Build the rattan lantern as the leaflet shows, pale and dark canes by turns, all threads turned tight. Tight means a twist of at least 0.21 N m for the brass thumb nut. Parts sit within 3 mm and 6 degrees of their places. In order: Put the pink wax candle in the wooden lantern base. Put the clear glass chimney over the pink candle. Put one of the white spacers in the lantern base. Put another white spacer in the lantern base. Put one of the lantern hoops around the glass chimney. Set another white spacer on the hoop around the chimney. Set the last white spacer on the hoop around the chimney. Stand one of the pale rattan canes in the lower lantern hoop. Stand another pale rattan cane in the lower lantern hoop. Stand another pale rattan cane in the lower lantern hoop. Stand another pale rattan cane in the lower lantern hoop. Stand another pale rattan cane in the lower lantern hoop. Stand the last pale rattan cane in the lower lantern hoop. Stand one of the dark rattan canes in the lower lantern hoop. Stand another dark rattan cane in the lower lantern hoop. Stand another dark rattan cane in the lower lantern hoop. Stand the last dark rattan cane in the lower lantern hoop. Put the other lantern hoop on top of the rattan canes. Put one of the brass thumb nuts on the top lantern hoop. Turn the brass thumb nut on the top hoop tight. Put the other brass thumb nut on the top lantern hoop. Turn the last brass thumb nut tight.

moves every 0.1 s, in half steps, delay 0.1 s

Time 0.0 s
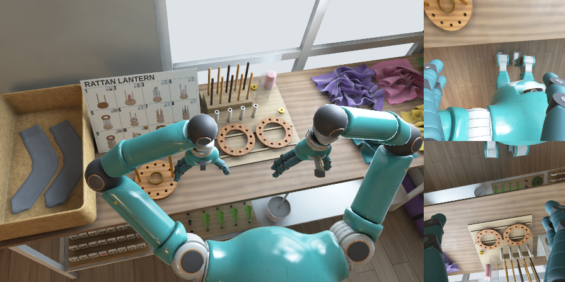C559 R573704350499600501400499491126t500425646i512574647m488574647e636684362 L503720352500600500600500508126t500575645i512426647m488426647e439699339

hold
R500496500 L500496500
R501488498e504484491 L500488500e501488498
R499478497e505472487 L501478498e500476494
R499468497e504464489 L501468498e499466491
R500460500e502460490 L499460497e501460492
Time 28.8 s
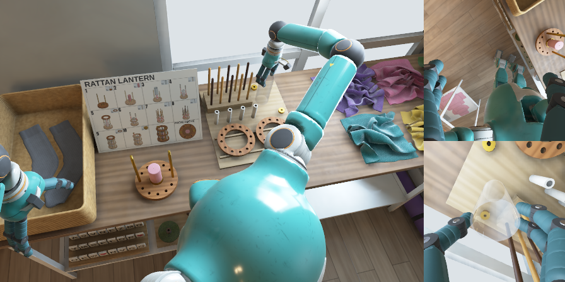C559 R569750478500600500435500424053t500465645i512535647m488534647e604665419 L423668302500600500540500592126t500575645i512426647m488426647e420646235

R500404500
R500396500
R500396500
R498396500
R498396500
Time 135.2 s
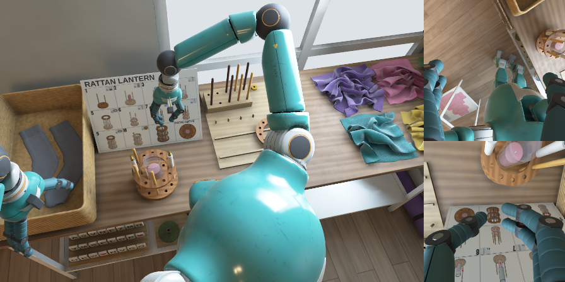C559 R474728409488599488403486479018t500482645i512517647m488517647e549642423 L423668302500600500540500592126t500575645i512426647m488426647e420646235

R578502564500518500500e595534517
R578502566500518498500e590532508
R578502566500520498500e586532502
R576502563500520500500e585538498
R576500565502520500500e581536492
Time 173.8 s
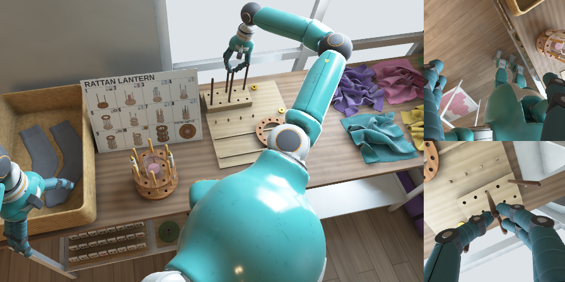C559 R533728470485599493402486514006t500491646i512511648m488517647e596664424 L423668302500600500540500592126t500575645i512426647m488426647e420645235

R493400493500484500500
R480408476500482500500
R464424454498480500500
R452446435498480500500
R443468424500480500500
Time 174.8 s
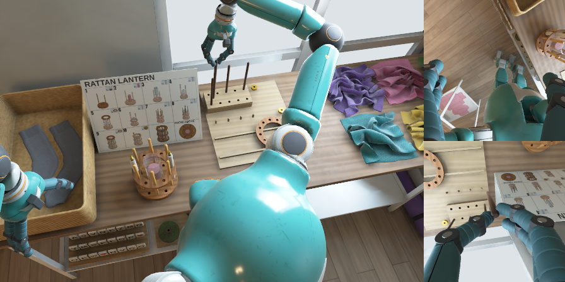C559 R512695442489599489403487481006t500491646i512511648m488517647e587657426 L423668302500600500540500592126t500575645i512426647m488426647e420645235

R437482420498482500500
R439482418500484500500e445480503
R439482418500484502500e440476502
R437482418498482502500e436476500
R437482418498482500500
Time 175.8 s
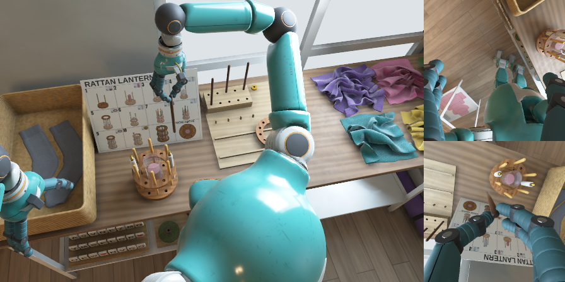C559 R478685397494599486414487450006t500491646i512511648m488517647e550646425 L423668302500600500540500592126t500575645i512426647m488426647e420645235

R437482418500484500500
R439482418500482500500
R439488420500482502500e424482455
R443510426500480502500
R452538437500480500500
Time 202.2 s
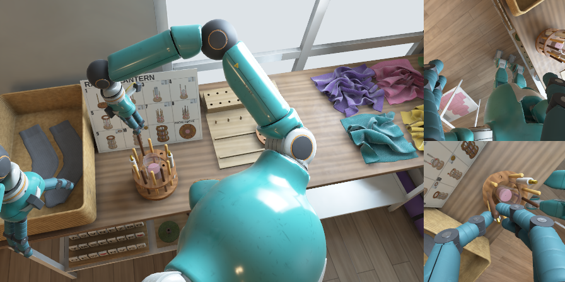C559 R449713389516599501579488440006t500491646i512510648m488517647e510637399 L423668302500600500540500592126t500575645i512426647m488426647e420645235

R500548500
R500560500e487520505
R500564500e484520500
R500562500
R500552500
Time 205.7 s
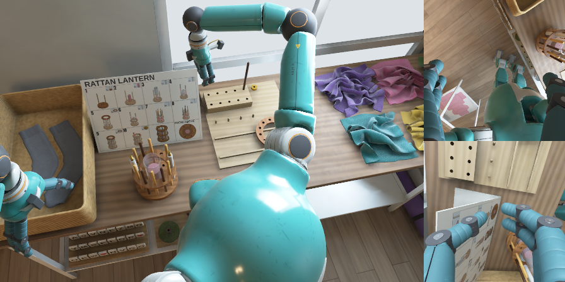C559 R506717446513599492542488410018t500482646i512517647m488517647e566647426 L423668302500600500540500592126t500575645i512426647m488426647e420646235

R571500573500518500500
R573498573500518500500
R573498573500518500500
R571496573502518500500
R571498573502518498500
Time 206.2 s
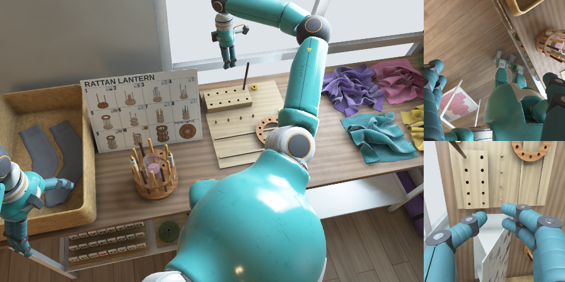C559 R526717466511599489525487404018t500482646i512517647m488517647e577653427 L423668302500600500540500592126t500575645i512426647m488426647e420645235

R569504573500516498500
R570514571500516500500
R557540558500514500500
R544564544500512498500
R526566527
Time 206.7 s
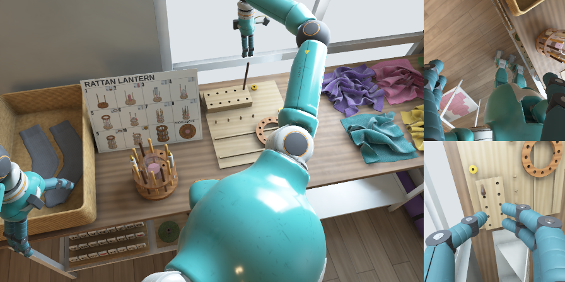C559 R544723483510599487510486402018t500482646i512517647m488517647e579658429 L423668302500600500540500592126t500575645i512426647m488426647e420645235

R509552511502502500500
R502532502
R500516500
hold
hold
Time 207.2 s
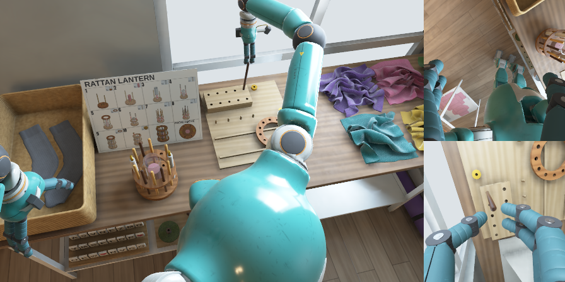C559 R547733486510599487508487401018t500482646i512517647m488517647e578662430 L423668302500600500540500592126t500575645i512426647m488426647e420645235

hold
R500516498
R500530498
R500534500
R500526500
R500516500
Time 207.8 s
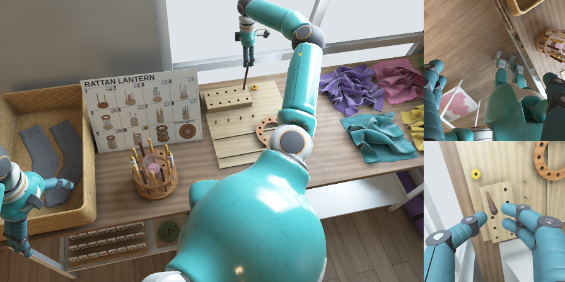C559 R546738486510599487508487401018t500482646i512517647m488517647e577664431 L423668302500600500540500592126t500575645i512426647m488426647e420645235

hold
hold
hold
Rt500505501i500496501
hold
Rt500506500i500496500
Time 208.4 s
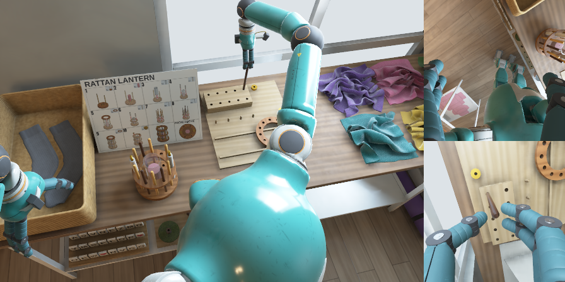C559 R546740486510599488508487401017t500483646i512516647m488517647e577664431 L423668302500600500540500592126t500575645i512426647m488426647e420645235

Rt500506499i500494499
hold
Ri500496499
Rt500503499i500494499
Rt500504498i500494498
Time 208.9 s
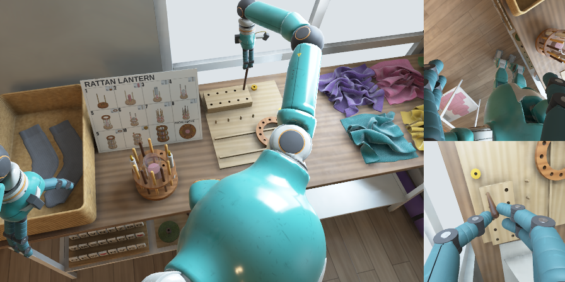C559 R546740486510599488508487401008t500489646i512511647m488517647e577664431 L423668302500600500540500592126t500575645i512426647m488426647e420645235

Rt500506498i500493498
Rt500507497i500492497
Rt500507497
hold
R500494500
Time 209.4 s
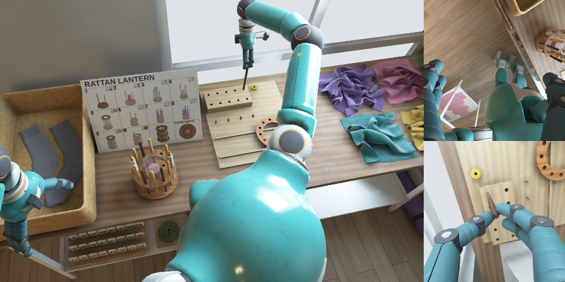C559 R546740486510599488508487401006t500491646i512510648m488517647e577664431 L423668302500600500540500592126t500575645i512426647m488426647e420645235

R500468500
R500440500
R498416500500502500500
R500402500
R498398498500502500500e497470494
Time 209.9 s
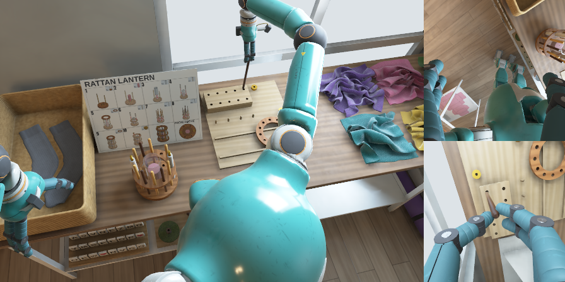C559 R546728486510599488508487401006t500491645i512510648m488517647e579661430 L423668302500600500540500592126t500575645i512426647m488426647e420645235

R495400493e491470493
R480408478500504500500e491472489
R464424458
R447448441500502498500
R438466430500502500500
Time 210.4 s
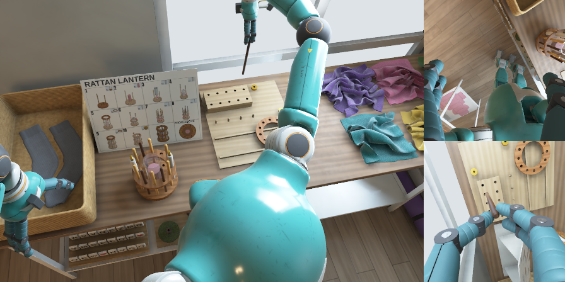C559 R542703481510599487505487401006t500491645i512510648m488517647e578654427 L423668302500600500540500592126t500575645i512426647m488426647e420646235

R435480426498504500500
R433484423498504500500
R431486423e489480493
R433486425498502500500
R433484425498504502500
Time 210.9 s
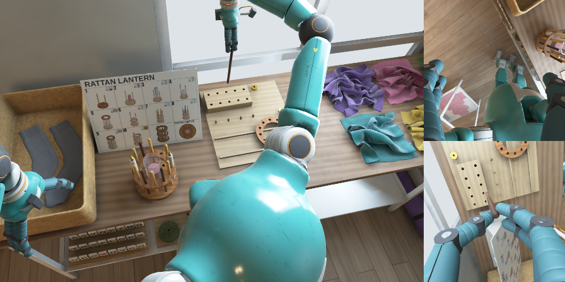C559 R524696461510599488503487401006t500491645i512510648m488517647e578650426 L423668302500600500540500592126t500575645i512426647m488426647e420646235

R433486423
R433484423500502500500e464476495
R433486425500504500500e460476494
R433484425e459476492
R435484426498502502500e455474490
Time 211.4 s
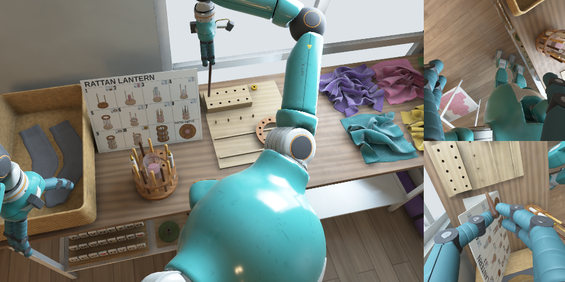C559 R505692440510599488500487401006t500491645i512510648m488517647e569644424 L423668302500600500540500592126t500575645i512426647m488426647e420646235

R433486423e449476489
R433484423500504500500e443476487
R433484425e442472480
R433486425
R433484423498502502500
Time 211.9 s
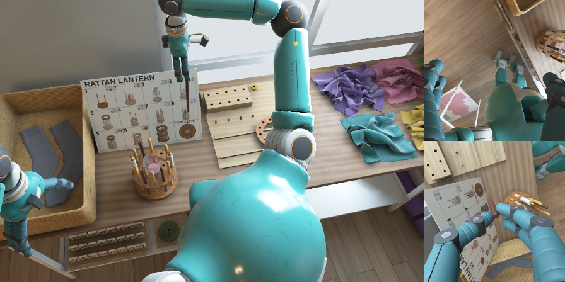C559 R487687419510599487498487401006t500491645i512510648m488517647e555637421 L423668302500600500540500592126t500575645i512426647m488426647e420646235

R435490426498504500500e436482474
R433498425500504502500e435482470
R436514430e438492474
R451546445500502500500e449504485
R465572463e462516496
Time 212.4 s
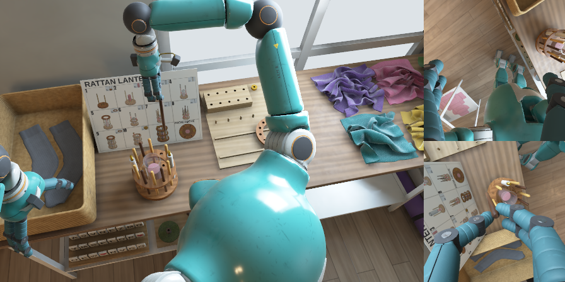C559 R468686398509599487496487401006t500491645i512510648m488517647e537632413 L423668302500600500540500592126t500575645i512426647m488426647e420646235

R484572480e481518506
R495556493e493516509
R500532500
R500514500
hold
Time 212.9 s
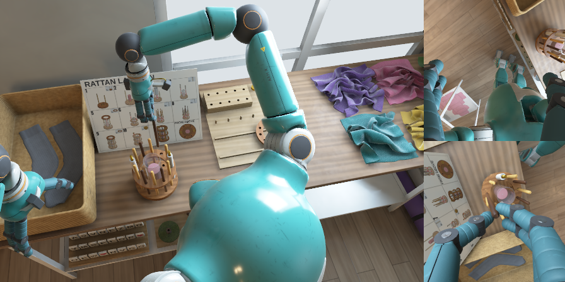C559 R463702393509599487495487401006t500491645i512510648m488517647e530636414 L423668302500600500540500592126t500575645i512426647m488426647e420646235

hold
hold
R504514500498500498500
R506528501
R504536502
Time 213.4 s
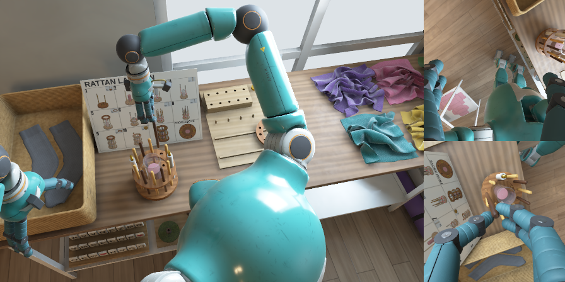C559 R464704393509599486495487401006t500491645i512510648m488517647e530637414 L423668302500600500540500592126t500575645i512426647m488426647e420646235

R500536500
R500534500e490508501
R500530500
R500530500
R500538500
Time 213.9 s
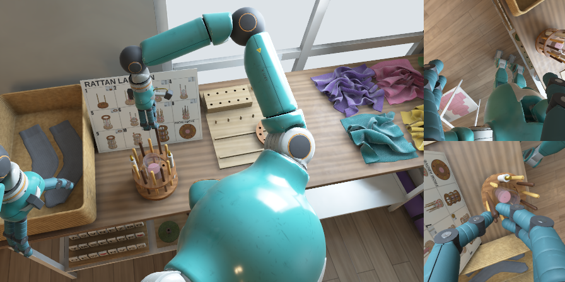C559 R464713393510599486495487401006t500491645i512510648m488517647e529640416 L423668302500600500540500592126t500575645i512426647m488426647e420646235

R500548500
R500560500e485522507
R500566500e484522504
R500564500e484522504
R500554500500500500500
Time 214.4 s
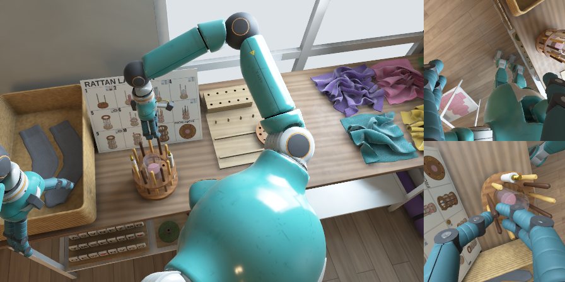C559 R464727393510599486495487401006t500491645i512510648m488517647e526646418 L423668302500600500540500592126t500575645i512426647m488426647e420645235

R502544502
R500532500500500500500
R500528500
R500514500
R500504500
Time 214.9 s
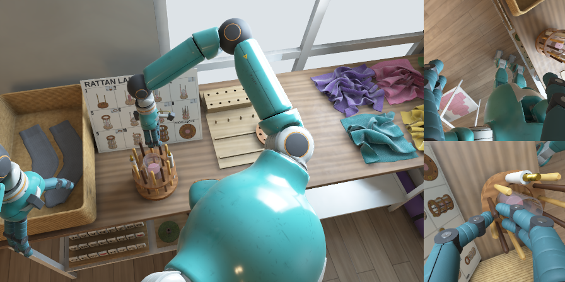C559 R464739393510598486495487401006t500491645i512510648m488517647e523651419 L423668302500600500540500592126t500575645i512426647m488426647e420646235

hold
hold
Rt500500501i500499499
Rt500499500i500499500
Rt500499500i500501500m500502500
Rt500498499i500502500m500503500
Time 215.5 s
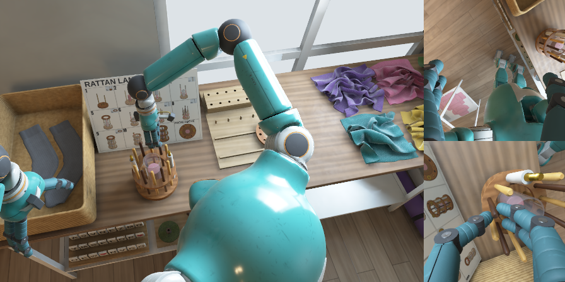C559 R464740393510599486495487401008t500490646i512511648m488517647e522651419 L423668302500600500540500592126t500575645i512426647m488426647e420646235

Rt500497500i500504500m500505500
Rt500490500i500510499m500508500
Rt500483500i500516499m500515500
Rt500485500i500514499m500511500
Rm500505500
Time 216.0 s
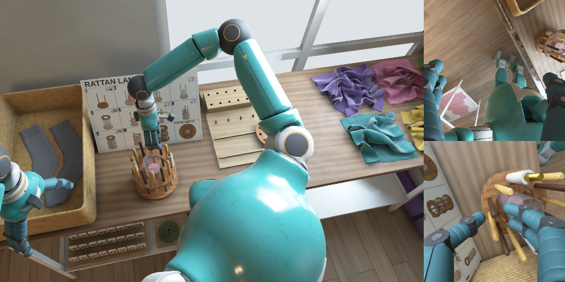C559 R464740393510599486495487401033t500476646i512523647m488529647e523651419 L423668302500600500540500592126t500575645i512426647m488426647e420646235

Rm500498500
hold
hold
R500498500
hold
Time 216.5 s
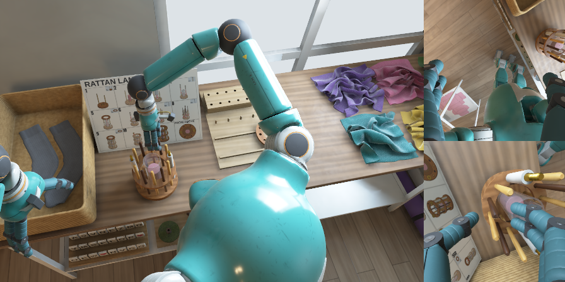C559 R464740393510599486495487401042t500470646i512529647m488530647e523651419 L423668302500600500540500592126t500575645i512426647m488426647e420646235

R502484500
R508460503500502500500
R529454509502510500500e542468504
R562474520504518500500e565468512
R584500528504524500500e581478520
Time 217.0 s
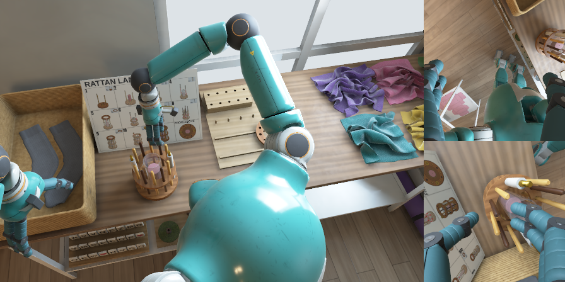C559 R468732395509599487489488401042t500470646i512529647m488530647e527647420 L423668302500600500540500592126t500575645i512426647m488426647e420646235

R590522529504526500500
R590532529504526500500
R590534529504526500500
R590532529504526498500
R590532529506526499500e595532519
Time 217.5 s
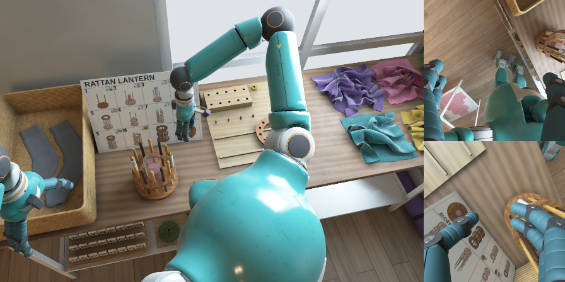C559 R493739403505599489466491407042t500470646i512529647m488530647e551646426 L423668302500600500540500592126t500575645i512426647m488426647e420646235

R588534528506526501500e603546518
R588534528504526500500
R590534529504526500500
R588532528506526501500
R590534529506526499500
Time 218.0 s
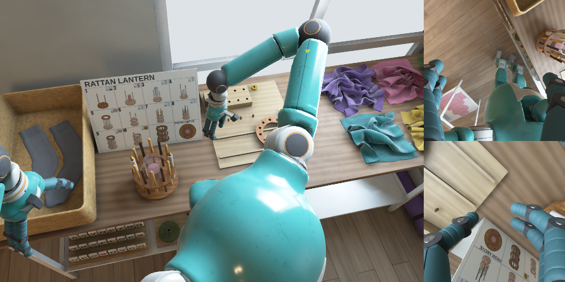C559 R518749411502600493443495418042t500470646i512529647m488530647e579656428 L423668302500600500540500592126t500575645i512426647m488426647e420646235

R590534529504526498500
R590534529504526500500
R590532529506526501500e591528446
R590532529506526499500
R590534529504526498500
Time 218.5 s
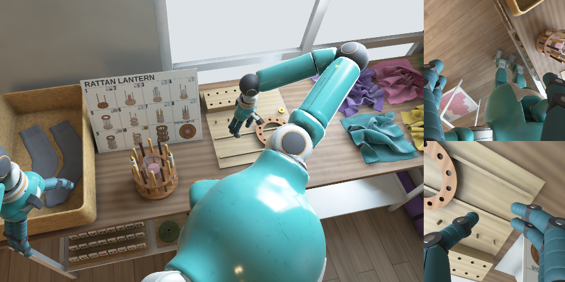C559 R543758419500600497424498435042t500470646i512529647m488530647e607666417 L423667302500600500540500592126t500575645i512426647m488426647e420646235

R586540526504524500500
R580544526506524501500e538494457
R560548520504518500500e510482483
R533548511502510500500e485484511
R510538503e478492522
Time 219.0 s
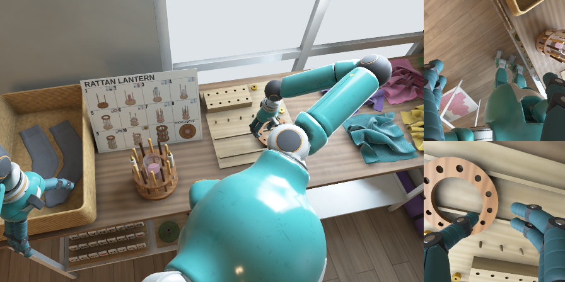C559 R564770425500600500412500452042t500470646i512529647m488530647e619666406 L423668302500600500540500592126t500575645i512426647m488426647e420645235

R502518502e482494516
R500508500e491496509
R500504498
hold
hold
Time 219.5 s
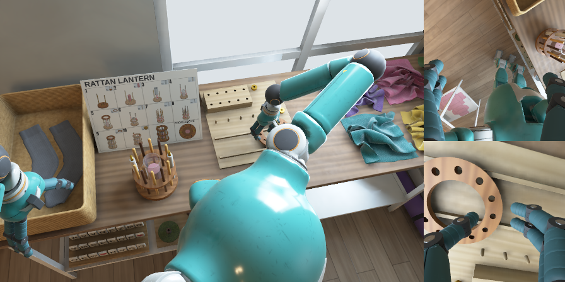C559 R564774425500600501412500452042t500470646i512529647m488530647e616665409 L423668302500600500540500592126t500575645i512426647m488426647e420646235

R500520502
R500542502
R502546502
R500536500
R500522500
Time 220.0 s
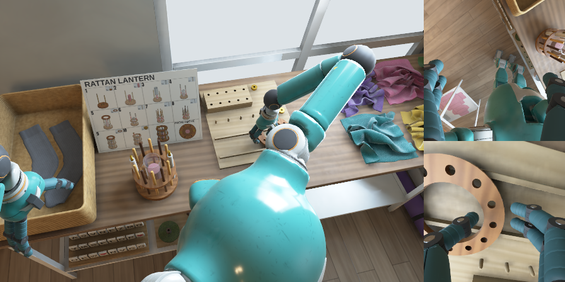C559 R564782426500600501412500452042t500470646i512529647m488530647e611666414 L423668302500600500540500592126t500575645i512426647m488426647e420646235

hold
hold
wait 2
Rt500505500i500496500m500495500
Rt500506500i500495500m500494500
Rt500506500i500495500m500494500
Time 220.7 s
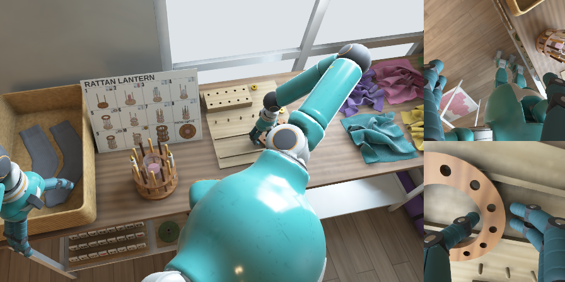C559 R564784426500600501412500452037t500473646i512527647m488527647e609667416 L423668302500600500540500592126t500575645i512426647m488426647e420646235

Rt500506500i500495500m500494500
Rt500506500i500495500m500494500
Rt500506500i500495500m500494500
Rt500501500i500495500m500497500
Rt500502499i500499500m500498499
Rt500510496i500494498m500492497
